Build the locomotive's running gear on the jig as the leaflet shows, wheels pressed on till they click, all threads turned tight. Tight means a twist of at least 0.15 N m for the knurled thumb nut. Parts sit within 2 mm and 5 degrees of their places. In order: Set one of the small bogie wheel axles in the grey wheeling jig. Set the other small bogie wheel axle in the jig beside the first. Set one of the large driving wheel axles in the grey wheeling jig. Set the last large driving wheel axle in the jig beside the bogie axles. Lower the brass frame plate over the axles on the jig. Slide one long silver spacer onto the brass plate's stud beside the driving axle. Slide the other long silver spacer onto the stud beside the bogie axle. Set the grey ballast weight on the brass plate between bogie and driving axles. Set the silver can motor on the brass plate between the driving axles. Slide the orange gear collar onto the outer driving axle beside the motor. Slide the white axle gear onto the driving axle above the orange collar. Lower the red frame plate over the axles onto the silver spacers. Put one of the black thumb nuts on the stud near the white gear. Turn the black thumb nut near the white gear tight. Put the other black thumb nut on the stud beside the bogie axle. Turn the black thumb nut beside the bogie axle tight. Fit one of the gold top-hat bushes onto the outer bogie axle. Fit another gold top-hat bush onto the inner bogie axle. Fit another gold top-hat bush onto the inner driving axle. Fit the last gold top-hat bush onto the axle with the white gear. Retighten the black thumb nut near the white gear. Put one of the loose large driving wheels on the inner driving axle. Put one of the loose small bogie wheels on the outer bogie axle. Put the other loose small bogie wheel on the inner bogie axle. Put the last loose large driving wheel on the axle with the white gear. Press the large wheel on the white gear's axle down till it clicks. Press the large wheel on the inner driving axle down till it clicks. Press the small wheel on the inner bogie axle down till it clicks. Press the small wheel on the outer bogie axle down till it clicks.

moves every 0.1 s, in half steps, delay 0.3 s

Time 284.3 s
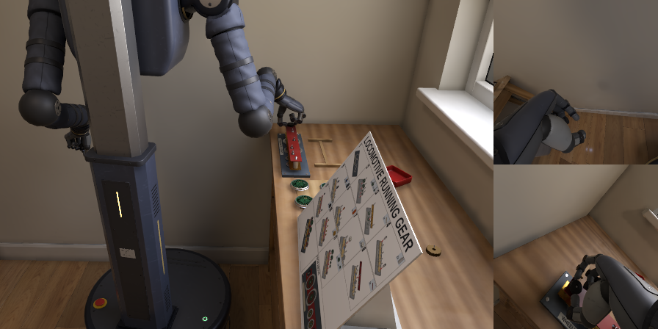C529 R545649596499600500597501523014t512527606i525568608m506545570r490541562l479540556e511606509 L356675584500600500560500420010t515471624i515436626m506456574r490460566l478461559e375592492

Rt506509498i495492497
Rt506505499
Ri495494497
Rt507504498i494495497
Rt508504498i494495497
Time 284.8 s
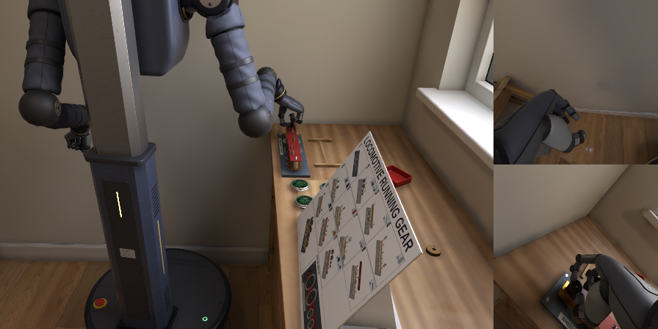C529 R545649596499600500597501523003t506534606i530560607m506545570r490541562l479540556e511606509 L356675584500600500560500420010t515471624i515436626m506456574r490460566l478461559e375592492

Rt509504497i494495497
Rt509504496i494494496
Rt508505496i495493496
Rt507505496
Rt505506497
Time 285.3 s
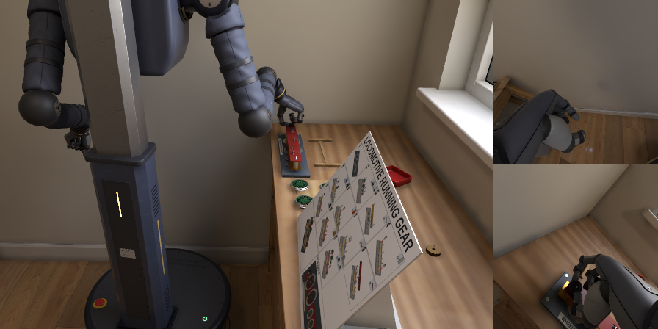C529 R545649596500600500597500523006t511533607i524564609m506545570r490541562l479540556e511606509 L356675584500600500560500420010t515471624i515436626m506456574r490460566l478461559e375592492

Rt502497499i499500499
Rt501496500i498503500
Rt500497500i499504500
Rt495498500i504502500
Rt489501500i510499500
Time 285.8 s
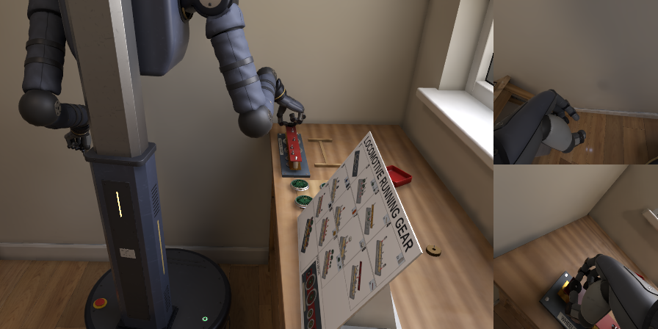C529 R545649596500600500597500523010t519530606i518565608m506545570r490541562l479540556e511606509 L356675584500600500560500420010t515471624i515436626m506456574r490460566l478461559e375592492

Rt486503500i513496500
Rt490504500i509495500
Rt497505500i503494499
Rt503508499i497492498
Rt506509498i494491497
